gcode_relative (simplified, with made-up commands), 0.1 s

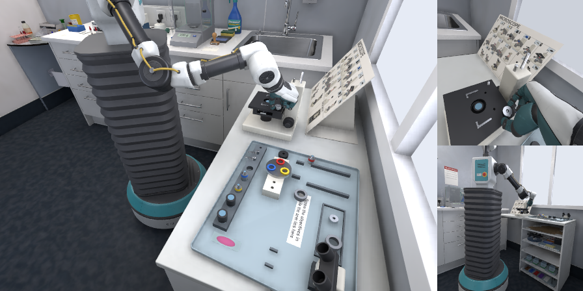R 529 -408 956, -1 34 -94, 100 2 0, 15, tips 15 26 124, 15 68 126, 6 43 72, -10 40 64, -22 41 57. Base. Camera 207 -1083 1382, 11 76 -65, 99 -16 -3

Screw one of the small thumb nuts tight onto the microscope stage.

G91 G1 X0.0 Y0.0 Z0.0 A0.0 B0.0 C0.0 S10.0
M100 (thumb) -0.4 5.2 0.0
M100 (index) 0.1 -5.0 0.1
M100 (middle) 0.3 -0.2 1.4
M100 (ring) 0.0 -0.6 0.9
M100 (little) 0.8 -1.1 2.6
